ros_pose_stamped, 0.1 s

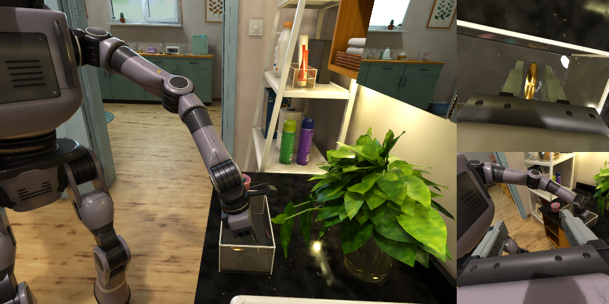R 439 -92 440, -30 93 -21, 95 29 -5, 94. L 610 365 21, 27 22 -94, 71 -70 4, 34. Camera 917 -22 508, -66 63 -42, 68 73 2
right_pose: {position: {x: 0.4393, y: -0.0920, z: 0.4405}, orientation: {x: -0.474, y: -0.618, z: -0.358, w: 0.515}}
right_gripper: {position: 0.0940}
left_pose: {position: {x: 0.6099, y: 0.3651, z: 0.0214}, orientation: {x: -0.907, y: -0.382, z: -0.169, w: 0.052}}
left_gripper: {position: 0.0337}

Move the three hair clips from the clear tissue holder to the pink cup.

left_pose: {position: {x: 0.6099, y: 0.3650, z: 0.0213}, orientation: {x: -0.907, y: -0.382, z: -0.169, w: 0.052}}
left_gripper: {position: 0.0067}
